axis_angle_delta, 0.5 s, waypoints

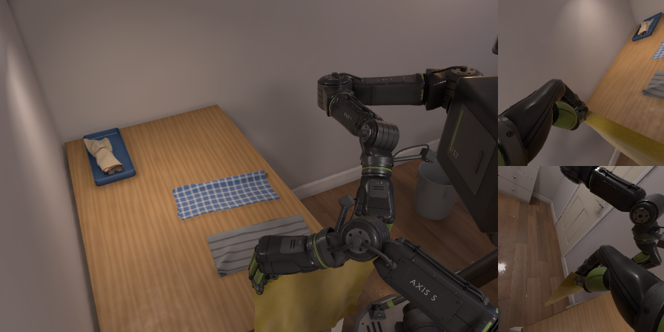R 326 161 1015, 4 17 -98, 18 97 17, 0, tips 14 39 125, 19 52 126, 4 51 126, -13 47 121, -28 49 110. L 567 261 1042, 33 -7 -94, -92 19 -34, 0, tips 15 -40 123, 20 -48 125, 5 -43 124, -12 -47 122, -28 -49 109. Base. Camera 572 751 1672, 2 -80 -60, -100 0 -4

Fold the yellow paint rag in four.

right position: 1.4 -3.1 -1.4; rotation: -0.66 0.24 -0.71 0.8; thumb: 0.3 2.2 -0.8; index: 0.0 -1.3 -0.5; middle: 0.1 -0.6 -0.3; ring: 0.0 0.0 0.0; little: 0.0 0.0 0.0
left position: 1.5 -3.1 -1.3; rotation: 0.24 0.97 -0.02 1.9; thumb: 0.2 -1.1 -0.4; index: 0.0 0.9 -0.3; middle: 0.0 0.1 -0.1; ring: 0.0 0.0 0.0; little: 0.0 0.0 0.0
base: 0.0 0.0 0.0
